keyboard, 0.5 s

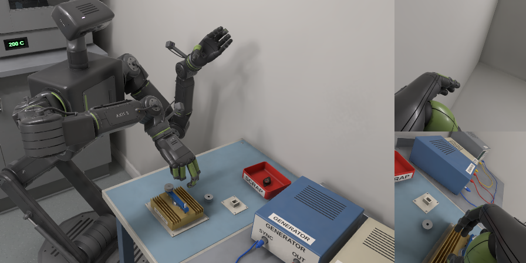R -1 666 829, 12 99 -4, 73 -11 -67, 37, tips 15 21 124, 23 73 125, 6 72 125, -10 40 66, -22 39 59. L 53 363 1109, 3 -33 -94, -67 69 -26, 96, tips 15 12 123, 21 -106 124, 4 -106 125, -13 -107 122, -28 -104 102. Base. Camera 756, 3 52 85, 100 -5 0

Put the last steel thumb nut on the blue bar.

R> d60 f34 w10 k1 q43 j7 L> s1
